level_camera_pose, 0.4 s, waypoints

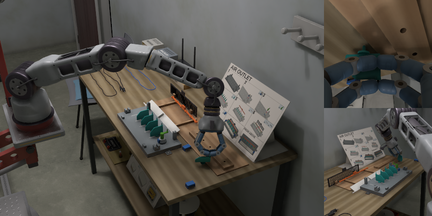R 162 934 1181, -6 89 -45, 100 2 -8, 0, tips 18 -7 130, 18 6 130, -18 7 131, -18 -8 131. Base. Camera 980, -1 52 85, 100 1 0
R540733545494589455600502492000t500500500i500500500m500500500r500500500 B500500500

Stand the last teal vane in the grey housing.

R540731550510570429599501515000t500502499i500498499m500495498r500505497
